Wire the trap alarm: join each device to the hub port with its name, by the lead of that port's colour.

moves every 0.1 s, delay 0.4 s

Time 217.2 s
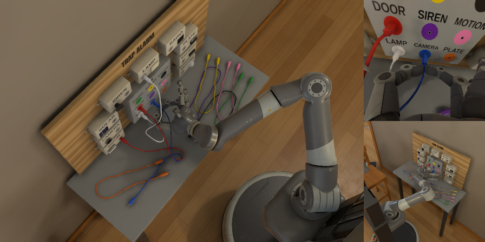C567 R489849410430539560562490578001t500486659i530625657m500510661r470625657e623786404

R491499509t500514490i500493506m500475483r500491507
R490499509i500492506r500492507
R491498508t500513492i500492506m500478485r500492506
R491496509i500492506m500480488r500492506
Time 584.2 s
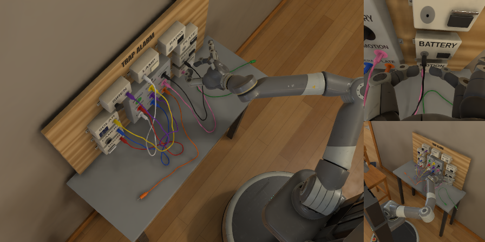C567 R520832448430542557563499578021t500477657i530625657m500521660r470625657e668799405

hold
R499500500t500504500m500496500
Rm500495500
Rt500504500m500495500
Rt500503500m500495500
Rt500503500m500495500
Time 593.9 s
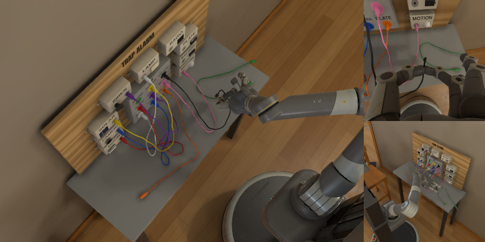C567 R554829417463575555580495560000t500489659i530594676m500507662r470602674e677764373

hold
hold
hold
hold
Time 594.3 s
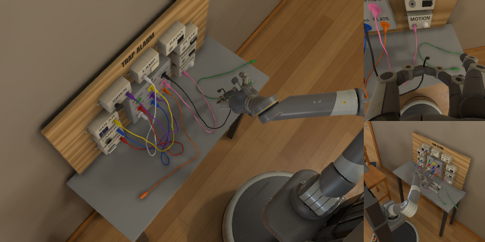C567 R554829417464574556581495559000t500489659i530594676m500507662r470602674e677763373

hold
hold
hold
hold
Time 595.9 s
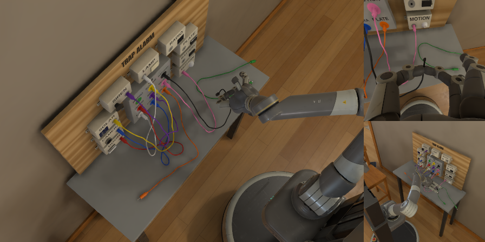C567 R555829418464574556581495558000t500489659i530594676m500507662r470602674e677763373

R502505521501504500500
R503506520500504500500
R502507520500504500500e494502508
R502509519500504500500e494503509
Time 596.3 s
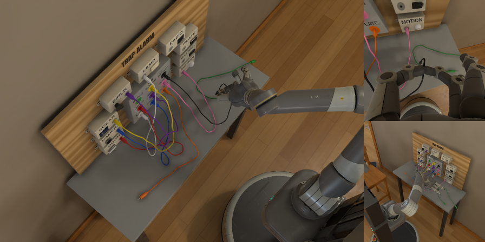C567 R556830426468575558584495553000t500489659i530594676m500507662r470602674e675763374

R502513514500504500500e493501507
R502517508500504500500
R501518499500503500500
R502519493499502500500
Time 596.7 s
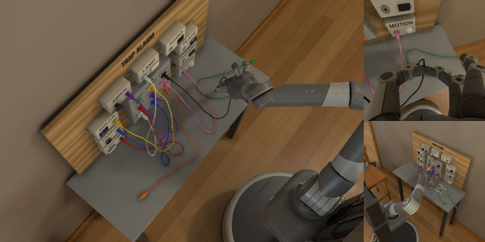C567 R556833435472575560588494548000t500489659i530594676m500507662r470602674e672763376

R503518488498502499500
R503518487498502499500
R503517486498502499500e496499501
R504516485498501499500
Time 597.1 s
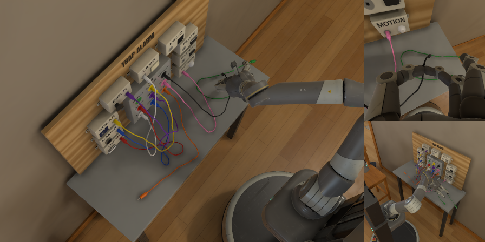C567 R557840439475575561590494543000t500489659i530594676m500507662r470602674e668763378

R504516486498501499500
R504516486497502499500
R503517487497502498500
R503517487498502498500
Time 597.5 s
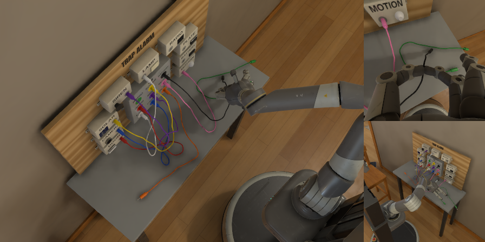C567 R559848433478577560591495541000t500489659i530594676m500507662r470602674e666762378

R503517488498502498500e492500503
R502515490498502498500e493501505
R502512493498501499500e493500503
R501508494498501499500e495499502
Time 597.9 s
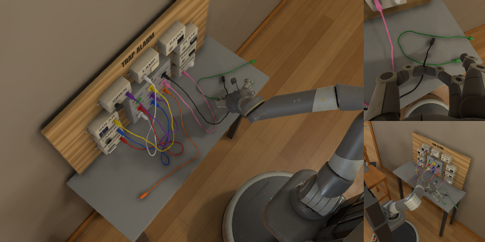C567 R560856427480579558592494539000t500489659i530594676m500507662r470602674e664760378

R501504497e497500501
hold
hold
R500500500
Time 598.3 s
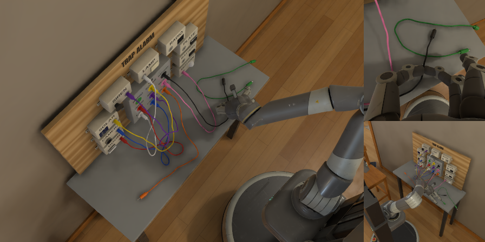C567 R562862423484581556593493536000t500489659i530594676m500507662r470602674e660760379

hold
hold
Rt500509494
Rt500504496i500508496m500491493
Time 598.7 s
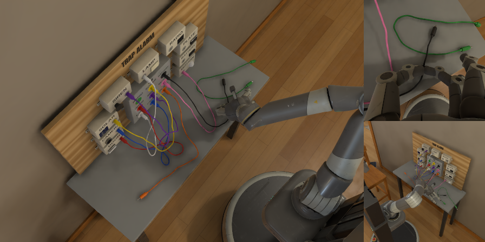C567 R562863422485582556593493536000t500489659i530594676m500507662r470602674e659760379

Rt500495498i500520489m500504497r500512492
Rt500488499i500519489m500513498r500518487
Rt500488500i500519487m500515500r500517487
Ri500514489m500511501
Rt500496500r500507494
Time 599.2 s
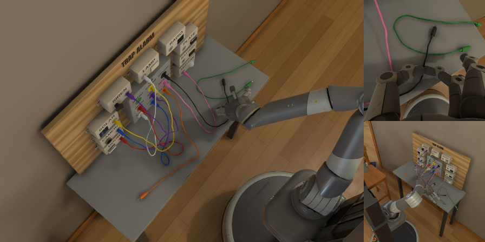C567 R562863422485582555593493536000t500488659i530596676m500507662r470602674e659760379

Rm500501500r500506495
hold
hold
Rr500505496
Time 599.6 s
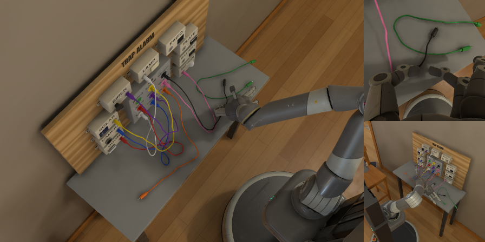C567 R562863422485582555593493536020t500477658i530620661m500521660r470615665e659760379

Rr500505496
Rr500505496
Rr500505495
hold
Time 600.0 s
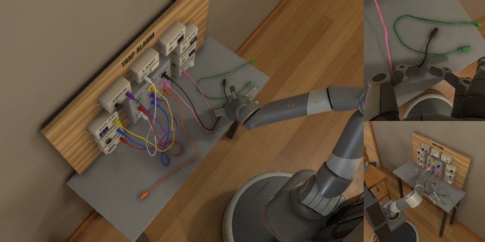C567 R562863422485582555593493536023t500476658i530624657m500522660r470617664e659760379

Rr500504496
R500499500r500503497
R500497500r500503497
R500495500
R501491501r500503497
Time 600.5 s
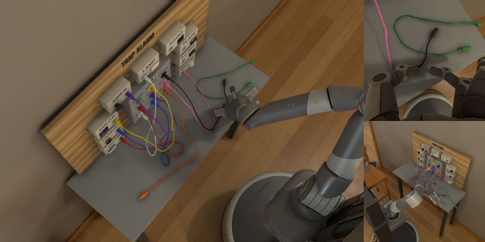C567 R562863422485582555593493536023t500476658i530624657m500522660r470620661e659760379

R503487504501500500500r500503497
R504487511503502500500r500506494
R504491519506505501500r500507494
R499498523511509501500e477493501
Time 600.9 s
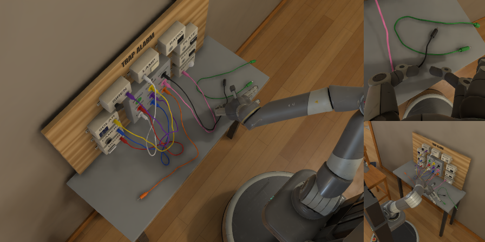C567 R562862422485582555593493536023t500476658i530624657m500522660r470619662e660759378

R495503524516513501500r500505496e462499514
R490506524518514500500r500503497e456509525
R489506522517513500500e455518530
R490505517515510499500r500501499e459516524
